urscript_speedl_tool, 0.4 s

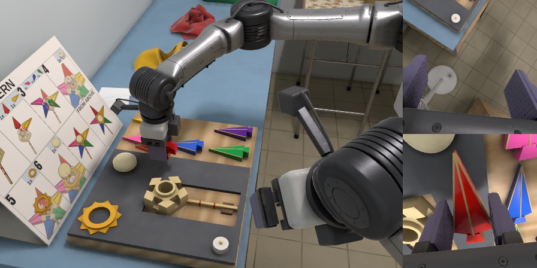R -94 616 706, 2 100 9, 20 -9 98, 44. L 118 364 315, -12 82 56, 98 0 22, 94. Base. Camera 713, 0 63 77, 100 0 0

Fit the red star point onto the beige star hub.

speedl(in_tool([0.055, -0.195, -0.016, -0.11, 0.00, 0.00]), a=5) # right
rq_move(164) # right
speedl(in_tool([0.000, 0.000, 0.000, 0.00, 0.00, 0.00]), a=5) # left
rq_move(0) # left
set_base([0.000, 0.000, 0.000])
